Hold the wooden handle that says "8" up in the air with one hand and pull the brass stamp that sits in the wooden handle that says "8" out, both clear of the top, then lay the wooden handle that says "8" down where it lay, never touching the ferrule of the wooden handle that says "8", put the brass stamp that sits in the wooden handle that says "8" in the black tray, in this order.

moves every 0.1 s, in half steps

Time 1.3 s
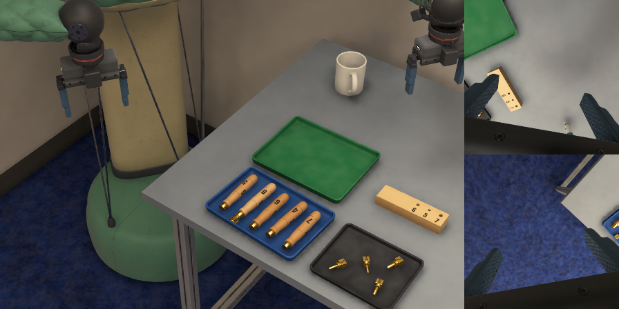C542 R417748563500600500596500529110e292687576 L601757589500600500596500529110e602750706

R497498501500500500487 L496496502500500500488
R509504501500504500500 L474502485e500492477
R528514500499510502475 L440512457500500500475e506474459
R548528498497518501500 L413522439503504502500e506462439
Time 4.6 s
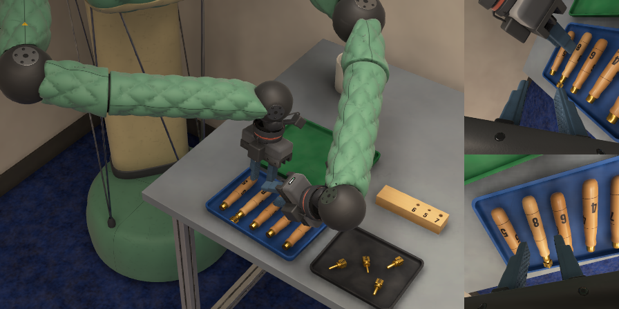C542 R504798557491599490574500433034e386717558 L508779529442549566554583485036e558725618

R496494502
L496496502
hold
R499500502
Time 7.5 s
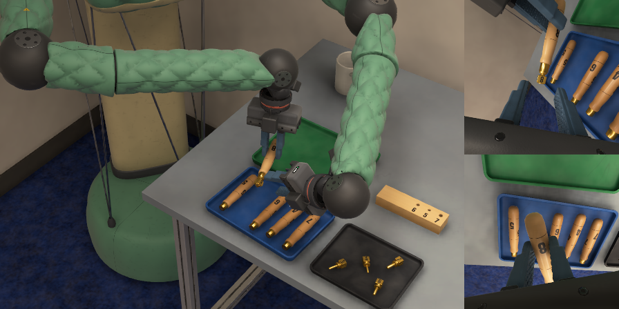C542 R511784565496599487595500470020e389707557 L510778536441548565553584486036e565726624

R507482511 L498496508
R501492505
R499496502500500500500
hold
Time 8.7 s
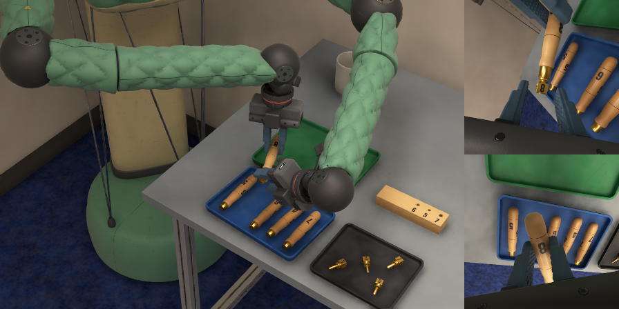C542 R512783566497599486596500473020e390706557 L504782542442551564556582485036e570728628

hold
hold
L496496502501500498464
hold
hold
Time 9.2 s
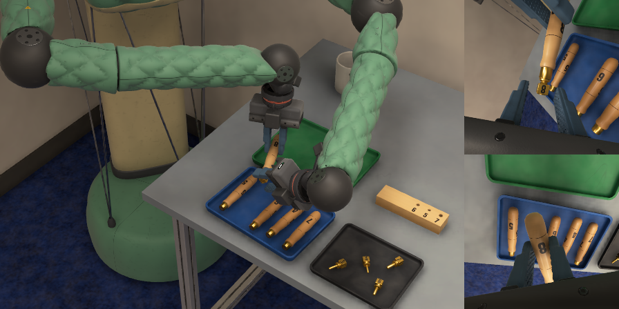C542 R512783566497599486596500473020e390706557 L504782543443551564556582486025e570728628

hold
hold
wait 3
L495498492
L493498484
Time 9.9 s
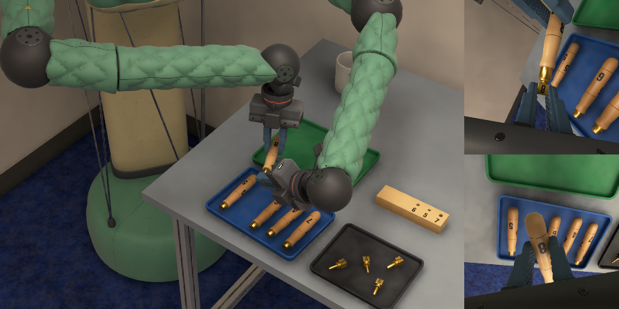C542 R512783566497599486596500473020e390706557 L504782542443551564556582486013e569728627

L490496478
L490496473
L487494467
L488494462
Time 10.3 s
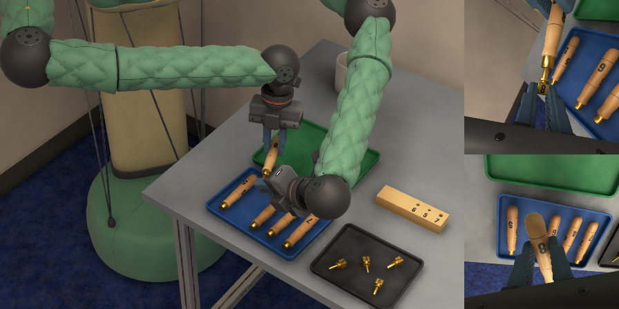C542 R512783566496599486596500473020e390706557 L503783537443551565556582486013e564728623

L487496464
L486498468
L488496481
hold
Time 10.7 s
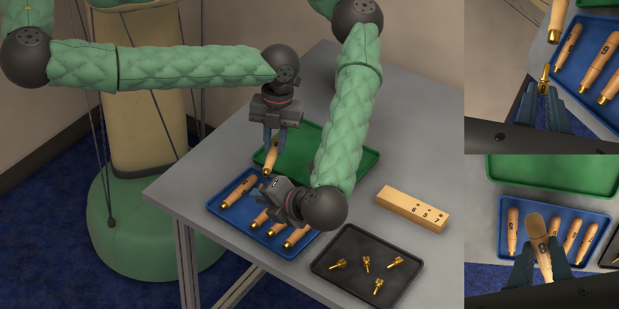C542 R512783566497599486596500473020e390706557 L500783530443551564556582486013e558728618

hold
hold
R492504498500506500500 L514500499495500492500
R486512492500510500500 L533502496491500483500e489480484
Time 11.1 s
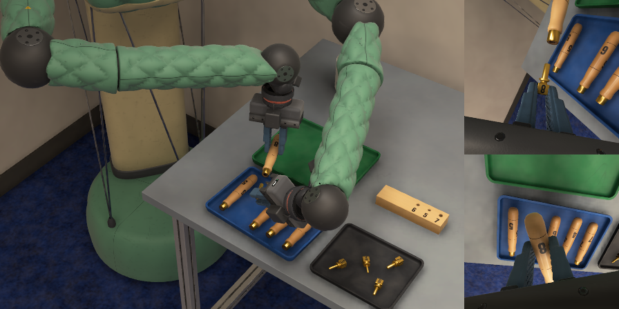C542 R511783566496599486596500471020e390706557 L502783531443552564557580485013e558727618

R483520485500516500500 L553504492490500473500e494468487
R481524484500522500500 L563504491487500467500e498466487
R480530483500524500500 L569506490486500466500e500466493
R480536483500526500500 L571506491484500465500
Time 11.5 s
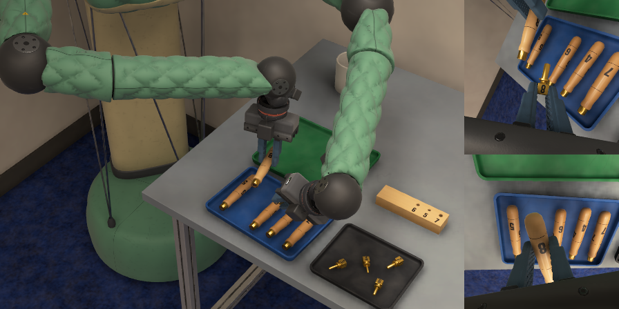C542 R508789562494599487591500458020e387710557 L515785528456569558573565479013e563719619

R483538485500526500500 L572508492484498465500
R485542491500526500500 L572508489484498465500
R488542493498526499500 L572512489484498465500
R490542494498526499500 L569514490484498465500
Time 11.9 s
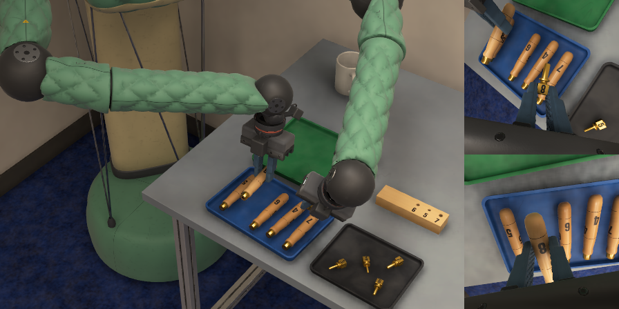C542 R505798559492599489581500441020e386716558 L530787526475583549587542473013e568713622

R490546497500518500500 L572518489481496465500e500480496
R494546499500510500500 L567520489483498466500
R496542500 L567524489483496466500
R499530502 L556530492482498468500
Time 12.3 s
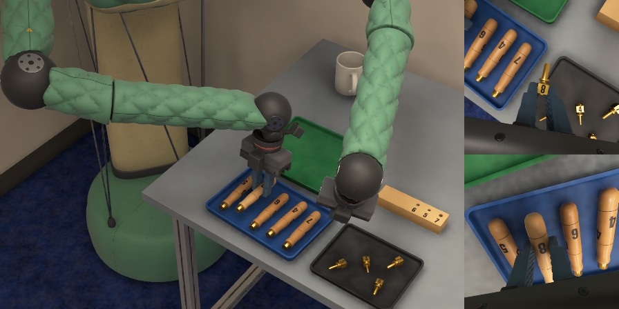C542 R504809559491599490575500434020e387722559 L545792523495593538595516472013e572708624

R499522502 L544528493485498475500
R499520502500500500514 L530522497488498481500
R497510501 L514510499494498490500
hold
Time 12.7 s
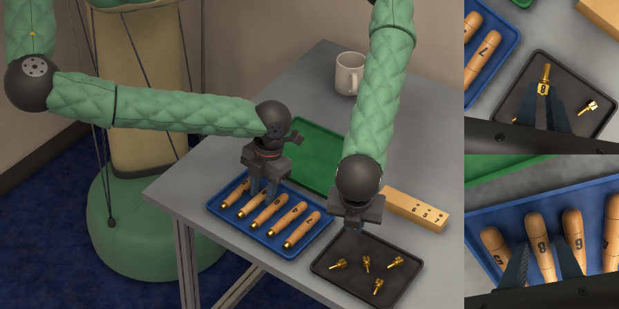C542 R505813558491599490575500434034e387724560 L553798522508595530596500473013e574708626

hold
L496496502
hold
hold
R499476502 L496514502
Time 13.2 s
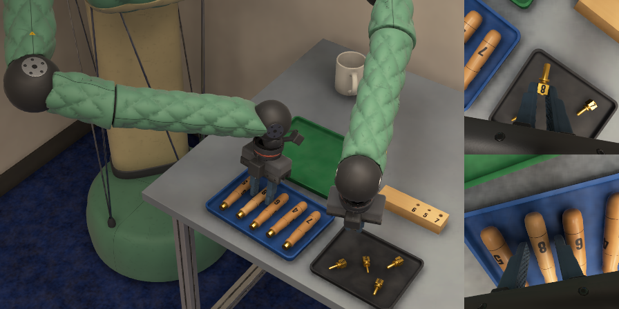C542 R505813559491599490575500434034e387724560 L553798522508595530596500473013e574708625

R498450503 L496532502
R500424504 L496546502
R502410508 L499548502e463536476
R509402512 L496540502
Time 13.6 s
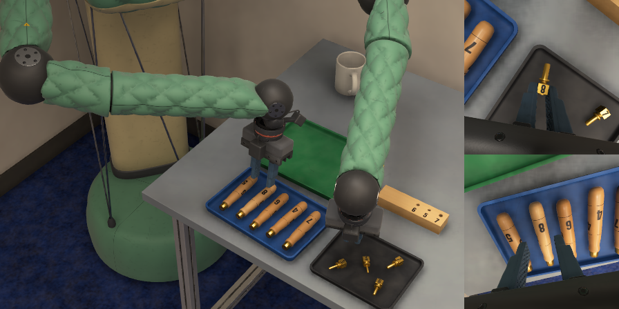C542 R505797560491599489575500434034e386717558 L553808522508595530596500473013e571712624

R511408516500500500526 L497526501
R511424516 L498518503
R508444514 L498514503498500499515
R502470508 L499506502
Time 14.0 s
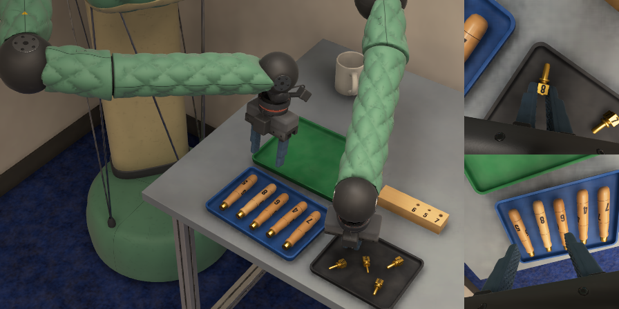C542 R508783562491599489575500434060e388710557 L552813522508595530596500473019e570715624

hold
hold
L497496501
hold
hold
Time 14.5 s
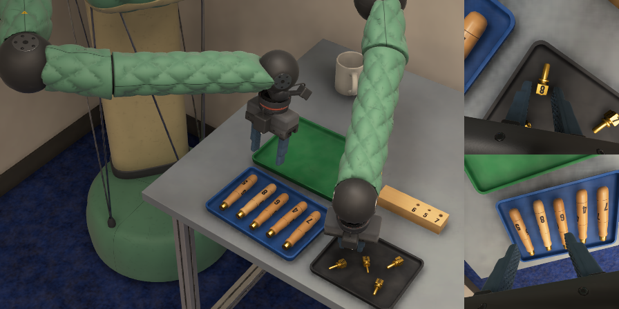C542 R508783562491599489575500434060e388709557 L553813522508595529596500473028e570715624

hold
hold
L496474500
L495448497
L495422492
